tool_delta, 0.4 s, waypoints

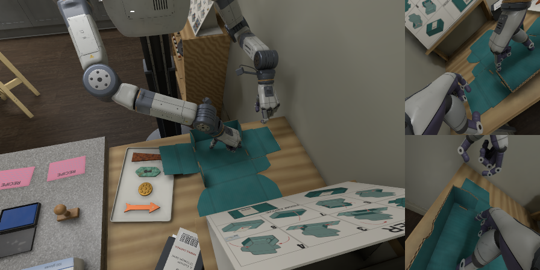R 107 724 472, -6 100 0, 100 6 8, 72, tips 15 -12 123, 15 106 124, 6 44 74, -10 40 66, -21 39 60. L 246 663 577, 1 100 -5, -15 6 99, 30, tips 16 -16 110, 15 -79 113, 6 -43 74, -10 -41 66, -21 -39 60. Base. Camera 747, 1 81 59, 100 -2 0

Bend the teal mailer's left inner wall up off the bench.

R502512521499500497501t500500500i500500500m500500500l500500500 L473499519503500501488t501491498i502510495m500500497r500500497l501500497 B500500500
